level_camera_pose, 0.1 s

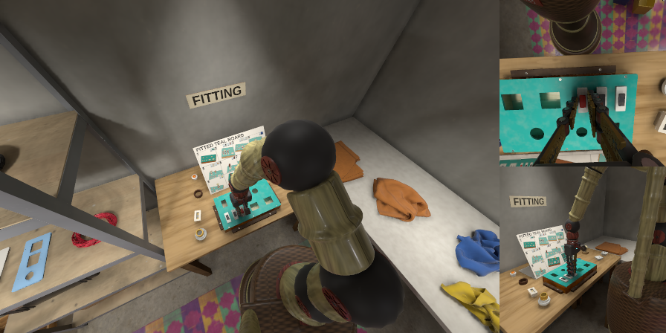R -39 837 338, 0 100 0, -91 0 -41, 21. Base. Camera 908, 0 80 60, 100 0 0
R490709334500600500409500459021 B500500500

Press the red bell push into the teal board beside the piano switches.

R490709334500600500409500459010
